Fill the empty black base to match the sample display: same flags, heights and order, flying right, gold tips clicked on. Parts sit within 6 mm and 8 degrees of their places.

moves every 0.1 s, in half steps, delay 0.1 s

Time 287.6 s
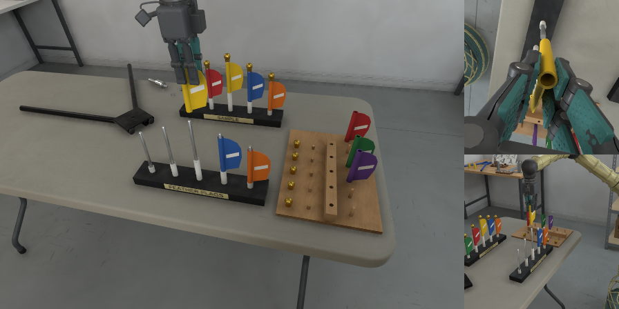C542 R475573398503600499524500597014e586512357

hold
hold
R501500498
hold
hold
R500500500
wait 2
R495512496500498500500
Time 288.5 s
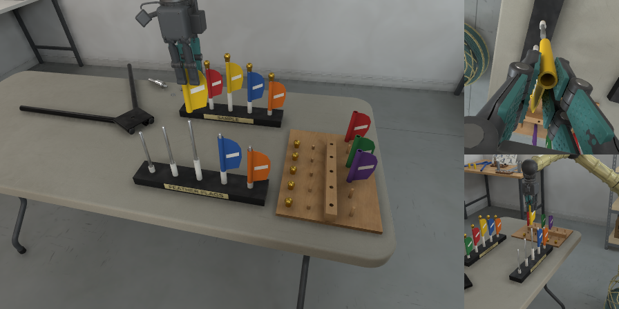C542 R476573398503600499524500597014e587512357

R492524493
R494532495
R498534499
R500546500500500503500
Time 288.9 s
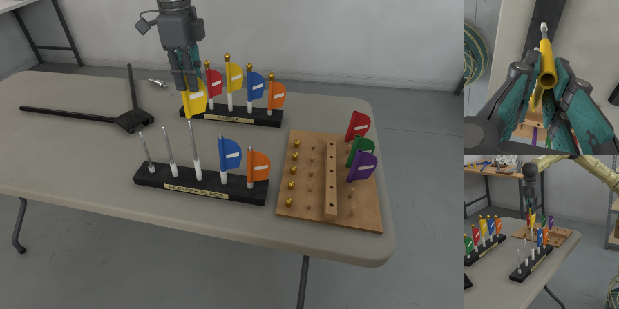C542 R475578397503600499523500597014e586513358

R500562500
R500584500
R500594500
R500598500
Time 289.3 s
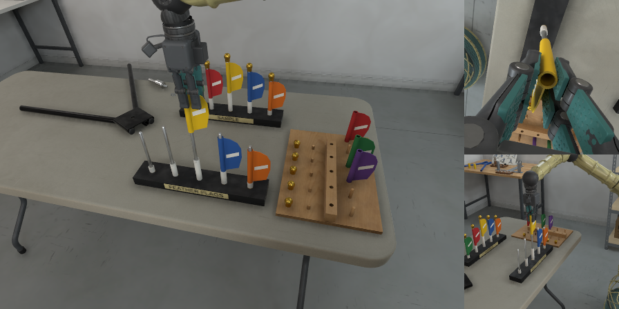C542 R475591397502600499523500597014e587518361

R500592500500500500500
R500572500
R500546500
R501520498
